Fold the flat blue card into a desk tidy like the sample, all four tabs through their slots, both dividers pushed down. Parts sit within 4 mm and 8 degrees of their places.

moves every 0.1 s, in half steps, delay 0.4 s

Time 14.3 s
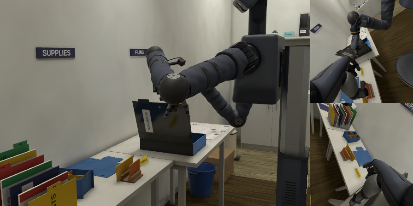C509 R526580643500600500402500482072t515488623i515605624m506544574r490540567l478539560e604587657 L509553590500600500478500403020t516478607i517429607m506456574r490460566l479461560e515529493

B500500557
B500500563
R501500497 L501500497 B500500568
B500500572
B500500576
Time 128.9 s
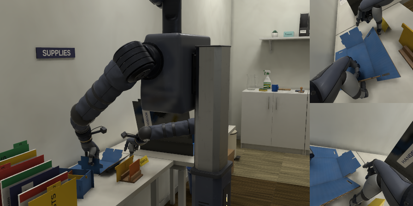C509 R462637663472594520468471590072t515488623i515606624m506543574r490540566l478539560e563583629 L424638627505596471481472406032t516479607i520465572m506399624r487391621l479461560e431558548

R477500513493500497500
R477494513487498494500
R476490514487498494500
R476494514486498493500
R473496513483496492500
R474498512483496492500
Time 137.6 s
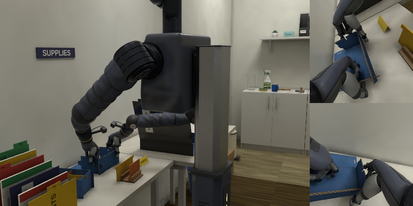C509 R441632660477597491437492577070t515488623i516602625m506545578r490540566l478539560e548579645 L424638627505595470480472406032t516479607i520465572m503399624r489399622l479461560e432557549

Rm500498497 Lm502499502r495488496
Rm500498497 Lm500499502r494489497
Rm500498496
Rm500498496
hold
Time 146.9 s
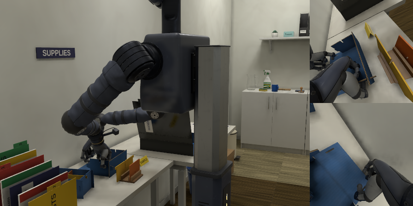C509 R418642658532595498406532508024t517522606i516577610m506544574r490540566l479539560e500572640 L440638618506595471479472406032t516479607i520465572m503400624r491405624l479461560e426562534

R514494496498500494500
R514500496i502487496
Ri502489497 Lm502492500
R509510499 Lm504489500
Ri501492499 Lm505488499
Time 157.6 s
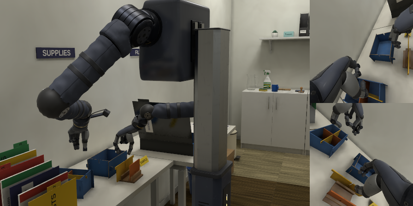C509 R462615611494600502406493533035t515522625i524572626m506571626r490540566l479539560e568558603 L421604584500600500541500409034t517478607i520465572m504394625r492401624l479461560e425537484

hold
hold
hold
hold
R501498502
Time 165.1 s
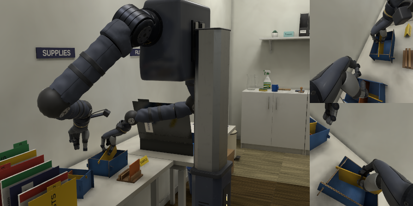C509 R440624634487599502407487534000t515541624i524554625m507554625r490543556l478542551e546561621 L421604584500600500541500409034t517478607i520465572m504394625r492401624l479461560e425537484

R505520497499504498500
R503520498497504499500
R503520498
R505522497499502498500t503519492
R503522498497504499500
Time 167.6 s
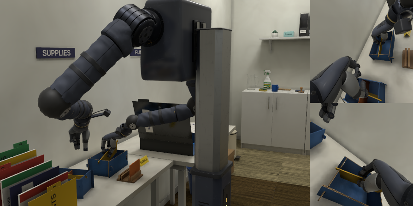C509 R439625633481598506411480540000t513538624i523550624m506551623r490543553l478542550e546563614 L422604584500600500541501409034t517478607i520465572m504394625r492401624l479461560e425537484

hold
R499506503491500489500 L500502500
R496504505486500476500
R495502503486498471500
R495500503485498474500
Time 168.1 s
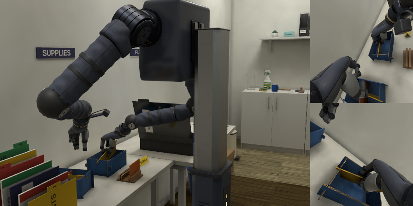C509 R438625634482598507410480540000t513539624i524552624m507552624r490544555l478542551e546563614 L421604584500600500541500409034t517478607i520465572m504394625r492401624l479461560e425537484

R499496503491498482500
R503490501496500493500
R502484499
R500482500
R500482500
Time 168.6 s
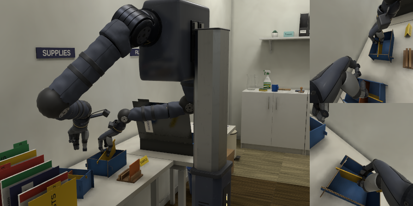C509 R437625635500600498408501540000t513539624i524552624m507552624r490544555l478542551e539562621 L421604584500600500541500409034t517478607i520465572m504394625r492401624l479461560e425537484

R500484500498500501500
R500484500494500502500
R501486502491500504500
R499488503487500506500
R501488502486500504500
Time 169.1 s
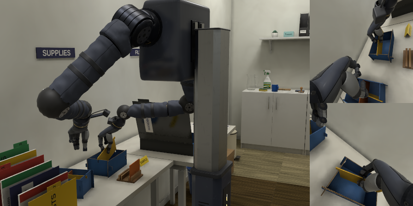C509 R438621635503600496409504540000t513539624i524552624m507552624r490543556l478542551e539561623 L421604584500600500541500409034t517478607i520465572m504394625r492401624l479461560e425537484

R501486502481500508500
R501486502477500508500
R501492502484500506500
hold
R500500500
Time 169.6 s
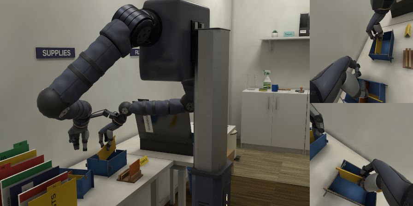C509 R438617634498599485408505540000t513539624i524552624m507552624r490543556l478542551e541561626 L421604584500600500541500409034t517478607i520465572m504394625r492401624l479461560e425537484

hold
hold
R497504499
R497506499499500498500
R496506498498500497500
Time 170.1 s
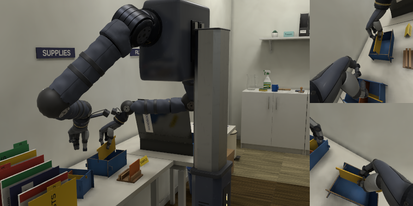C509 R438615634495597476408505539000t513539624i524552624m507552624r490543556l478542551e542560629 L421604584500600500541500409034t517478607i520465572m504394625r492401624l479461560e425537484

R494506499
R497508502494500502500
R501512504488500503500
R503512508488500503500
R503510508489500505500m499491495
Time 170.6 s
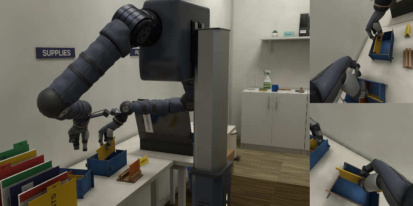C509 R437617634496597475408507539000t513539624i524552624m507552624r490543556l478542551e541560629 L421604584500600500541500409034t517478607i520465572m504394625r492401624l479461560e425537484

R503512505492500506500
R502514503495500503500
R503510501496500501500
hold
R500500500500500500500
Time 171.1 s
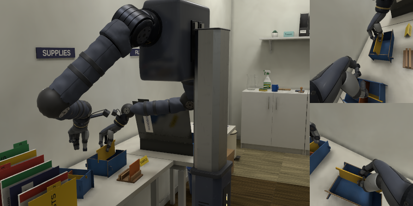C509 R437619635494594467408507539000t513539624i524552624m507552624r490543556l478542551e541559631 L421604584500600500541500409034t517478607i520465572m504394625r492401624l479461560e425537484

R500500500
hold
hold
hold
R501502497
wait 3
R501506502
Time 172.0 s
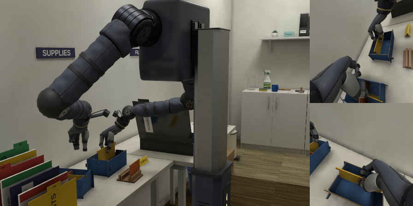C509 R437621635492593464408507538000t513539624i524552624m507552624r490543556l478542551e541559632 L421604584500600500541500409034t517478607i520465572m504394625r492401624l479461560e425537484

R502514503502500499500
R502516503
R501516502502500499500
R500516500
R500516500
R500516500
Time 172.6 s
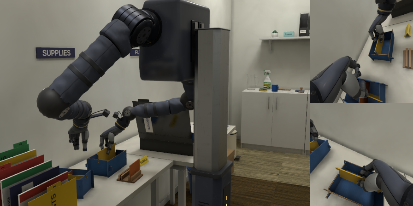C509 R438622635492593464408507538000t513539624i524552624m507552624r490543556l478542551e541559631 L421604584500600500541500409034t517478607i520465572m504394625r492401624l479461560e425537484

R500514500
R500514500
R500512500
R500512500t503520492
R500512500
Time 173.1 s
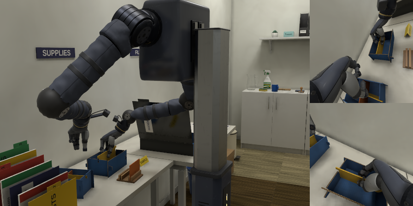C509 R438627636493593465408508538000t513539624i524552624m507552624r490543556l478542551e540559631 L421604584500600500541500409034t517478607i520465572m504394625r492401624l479461560e425537484

R499512498
R499514498
R500514500
R502514499
hold
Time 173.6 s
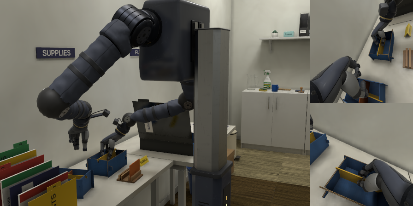C509 R438631636493593465408508538000t513539624i524552624m507552624r490543556l478542551e538559630 L421604584500600500541500409034t517478607i520465572m504394625r492401624l479461560e425537484

R502512499
hold
hold
R503516498
R503520498
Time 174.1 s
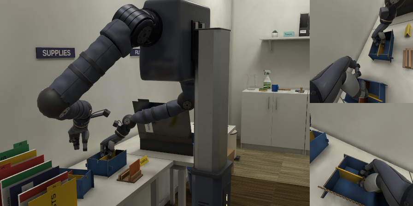C509 R437633635493593465408507538000t513539624i523551624m507552624r490544555l478542551e537559630 L421604584500600500541500409034t517478607i520465572m504394625r492401624l479461560e425537484

R504522499
Rt504521492m499494497
hold
hold
R503514498t502511497i499497499m499497499
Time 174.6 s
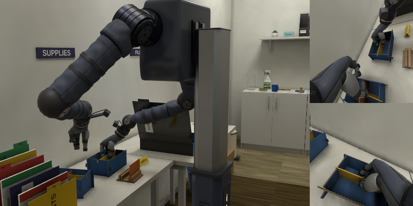C509 R437633636492594465408507538000t513539624i523551624m507551623r490544555l478542551e537559630 L421604584500600500541500409034t517478607i520465572m504394625r492401624l479461560e425537484

R503508498t499500500i500500501m500499500r500500501
R504506499t500498500i500501500m500501500
R504504499500500500500t500497500i500503500m501503500
R503492498504500499500t500497500i500505500m500504500
R502480496510498501500t501493499i501509500m500509500r500499502l500499501
R499466496517496501500t501490500i501513501m500513501r500498506l501497503
R501458497523496502500i500511501r500498504l501498506
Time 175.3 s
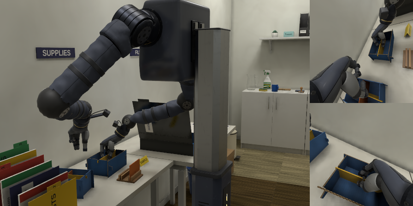C509 R437633636493594465408507538000t513536625i523552625m507552624r490544555l478542551e537559630 L421604584500600500541500409034t517478607i520465572m504394625r492401624l479461560e425537484

R501454497524496501500t501495500i500508501m500507501r500498506l501499504
R502452496524496501500r500499505l500500502
R512458492524496501500m499502501r500499505l500500502
R519466489522496500500r500500502
R522474490517498501500r500500502
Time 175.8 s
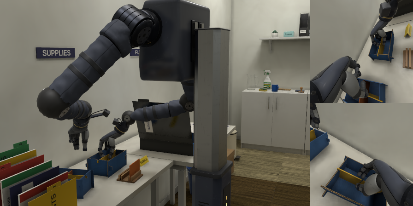C509 R438628635493597475407503537020t514528624i524563625m507563624r490542559l478540553e541560627 L421604584500600500541500409034t517478607i520465572m504394625r492401624l479461560e425537484

R518480491513498501500l500500502
R511490495507498500500
hold
hold
Rl501499501
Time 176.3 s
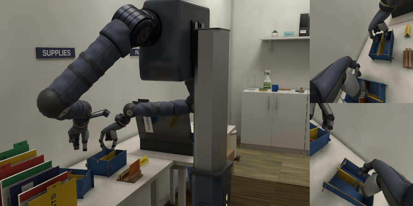C509 R441616634493600498406494533028t515525624i524568625m506569626r490540565l478540557e547561622 L421604584500600500541500409034t517478607i520465572m504394625r492401624l479461560e425537484

hold
hold
R517500489t500497500i500504500m500503500
R535500477
R556500465500502500500
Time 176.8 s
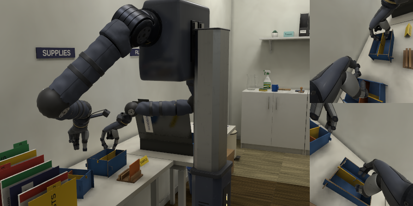C509 R442615634493600501406493532028t515525624i524568625m506569626r490540566l479539559e549561621 L421604584500600500541500409034t517478607i520465572m504394625r492401624l479461560e425537484

R571498455e569488471
R583498447
R586500445
R581500448
R572500452500502500500
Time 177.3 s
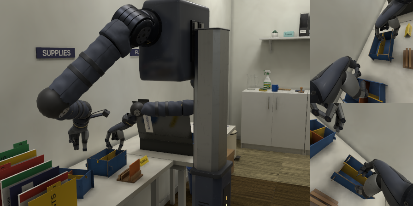C509 R452615628493600501406493533035t515522624i524572625m506571626r490540566l479539560e556561618 L421604584500600500541500409034t517478607i520465572m504394625r492401624l479461560e425537484

R557502462
R540506473
R523518487
R510528493
R502520499
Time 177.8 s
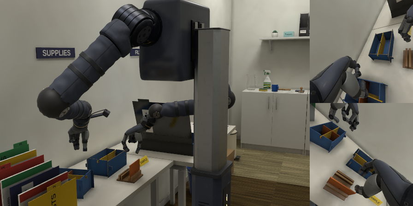C509 R473615614493600501406493534035t515522624i524572625m506571626r490540566l479539560e577554607 L421604584500600500541500409034t517478607i520465572m504394625r492401624l479461560e425537484

R500508500
hold
hold
hold
hold
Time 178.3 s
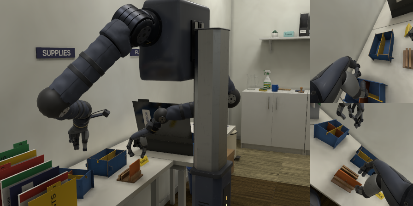C509 R477619611493600501406493534035t515522624i524572625m506571626r490540566l479539560e581552602 L421604584500600500541500409034t517478607i520465572m504394625r492401624l479461560e425537484

hold
R499498503
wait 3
R497516499t500506500i500495500m500494500
R497530499
R497532499i500494500m500494500
R500530500t500505500i500494500m500494500
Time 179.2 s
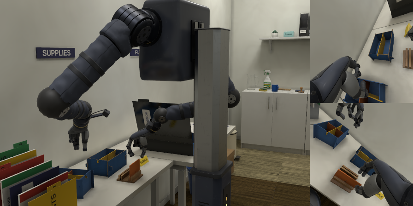C509 R477619612493600501406493534035t515522624i524572625m506571626r490540566l479539560e581552602 L421604584500600500541500409034t517478607i520465572m504394625r492401624l479461560e425537484

R502528499t500504500i500494500m500494500
R500524500500498500500t500504500i500494500m500494500
R500514500t500504500i500494500m500494500
Rt500504500i500494500m500494500
Rt500504500i500494500m500494500
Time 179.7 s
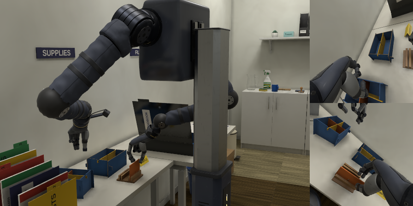C509 R477626612493600501406493534020t515529624i524564626m506563626r490540566l479539560e579553601 L421604584500600500541500409034t517478607i520465572m504394625r492401624l479461560e425537484

Rt500505500i500494500m500494499
Rt500505500i499494499m500495499
Rt500505500
Rt500504499m500498499
Rt501511496i499495498m500495497r500500498l500501498
